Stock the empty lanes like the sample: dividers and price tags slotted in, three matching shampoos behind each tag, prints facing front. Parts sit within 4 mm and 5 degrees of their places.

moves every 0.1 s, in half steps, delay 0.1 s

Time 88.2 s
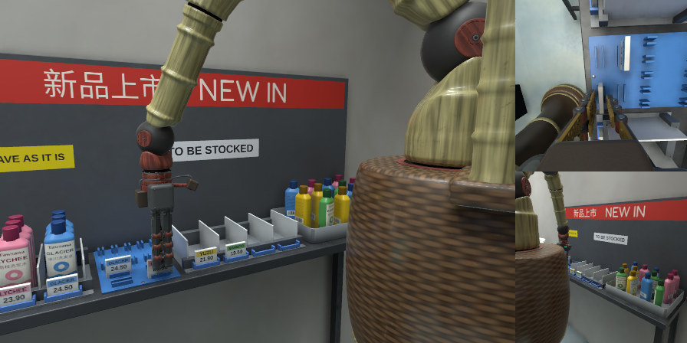C508 R444576437500600500450500586021e501419420

hold
hold
hold
hold
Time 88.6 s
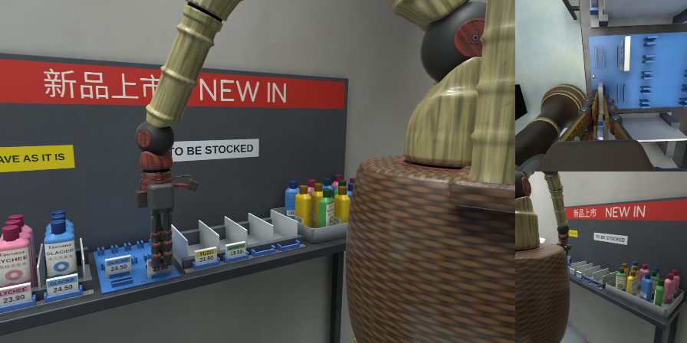C508 R444576437500600500450500586008e501419420

hold
hold
R502484500
R502460500
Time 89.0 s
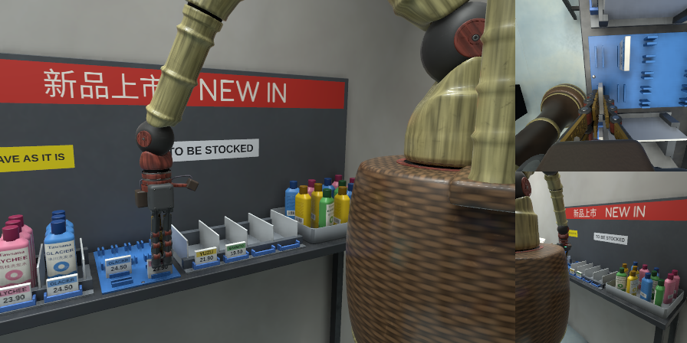C508 R444576437500600500450500586007e501419420

R506432503
R514410505
R534412517
R563434534
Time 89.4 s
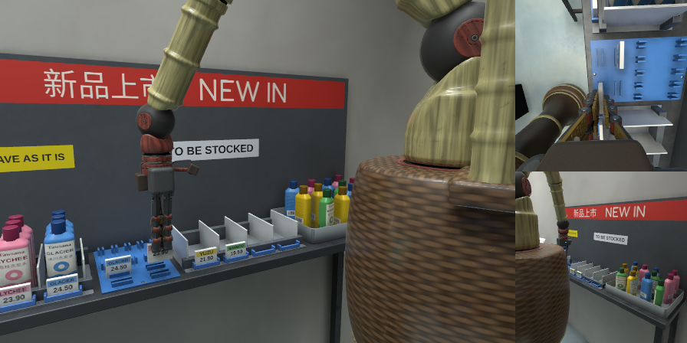C508 R446561438499600500450499586007e509406419

R588466549
R597486556
R599496558
R601496556
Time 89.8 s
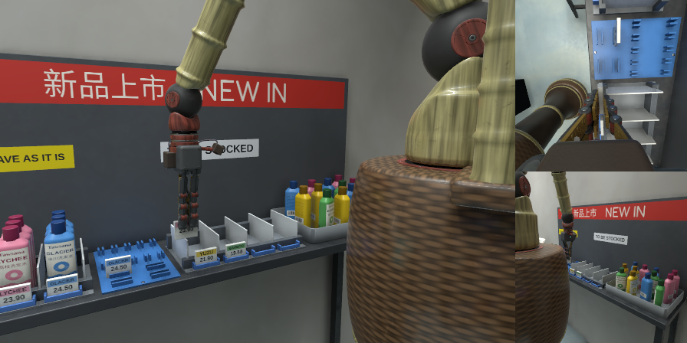C508 R463555448499600499450500586007e520399425

R601498554
R601496554
R601498554
R599500556
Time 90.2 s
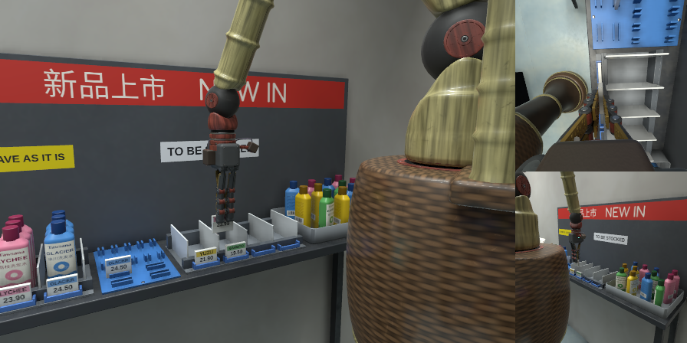C508 R482555458499600499450500586007e527395431

R590510551
R576522542
R555534529
R532544517
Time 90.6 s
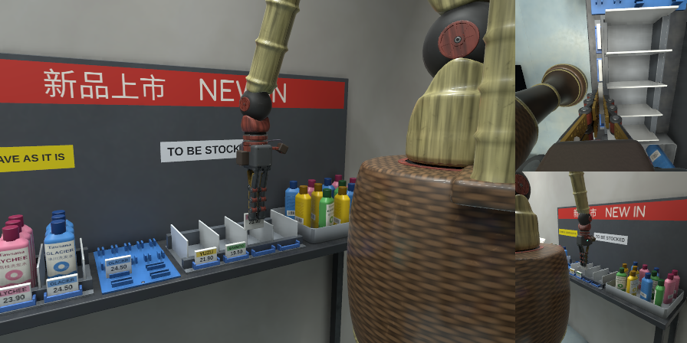C508 R501559469499600499450500587007e536396440

R515544508
R506536503
R504520500
R504508498
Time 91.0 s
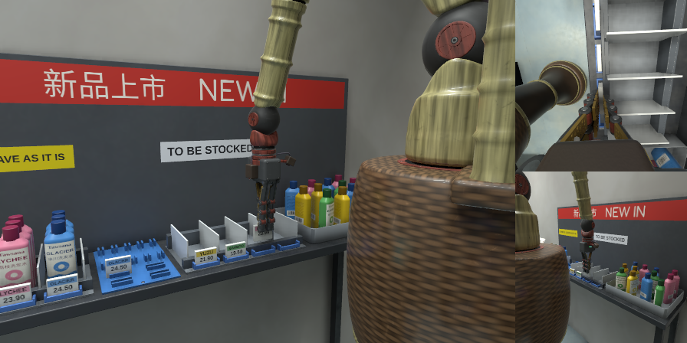C508 R504567471500600500450500586007e534401444

R502500498
hold
hold
hold
